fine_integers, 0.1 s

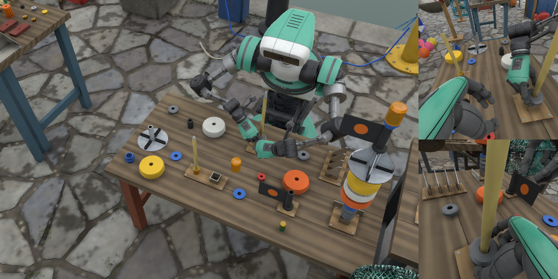R 465 -6 76, -36 35 -86, 70 71 0, 37, tips 16 12 124, 15 82 125, 6 45 62, -10 43 56, -22 42 51. L 610 69 186, -47 -7 -88, -18 98 1, 25, tips 15 -27 125, 24 -67 126, 6 -67 126, -10 -40 66, -22 -39 60. Base. Camera 1692 352 1523, -58 -30 -76, -44 90 -2
46484,-602,7635,-10048,-24386,-2702,3669,1606,1175,12448,1497,8215,12533,619,4472,6244,-994,4307,5585,-2197,4191,5111,61005,6854,18610,2366,-26358,434,2471,1526,-2718,12465,2387,-6654,12553,579,-6724,12579,-981,-4003,6579,-2150,-3865,5989,0,0,0

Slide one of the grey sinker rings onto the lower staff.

46493,-600,7682,-10050,-24389,-2699,4039,1602,755,12447,1546,8584,12532,619,4474,6340,-1004,4331,5562,-2162,4195,5124,61010,6842,18610,2365,-26356,432,2471,1485,-2694,12470,2390,-6648,12554,580,-6717,12582,-992,-4004,6504,-2108,-3913,5957,-17,-3,0
